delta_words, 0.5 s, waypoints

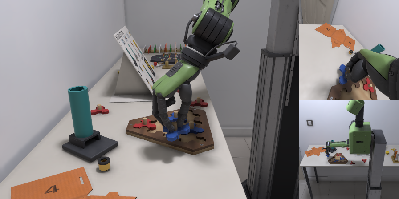R 46 258 537, 6 100 3, -97 7 -25, 5, tips 15 37 124, 23 58 126, 6 56 125, -10 42 58. Base. Camera 344, -1 35 94, 100 4 0

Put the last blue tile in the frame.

R left 23 up 16 away 84 cw 33 tipleft 3 close 5t499507498i499495499m500497499r500501499 B500500500
